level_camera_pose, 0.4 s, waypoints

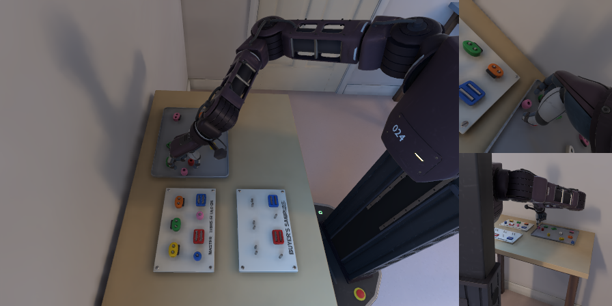R -91 579 393, 1 100 0, -99 1 -11, 27, tips 13 12 104, 12 66 105, 5 36 62, -8 34 55, -18 33 50. Base. Camera 622, 4 79 61, 100 -5 0
R477645348501600500401501489027t500500500i500500500m500500500r500500500l500500500 B500500500

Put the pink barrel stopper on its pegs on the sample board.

R476645349500600500400500491027t499501500m500500499 B500501500
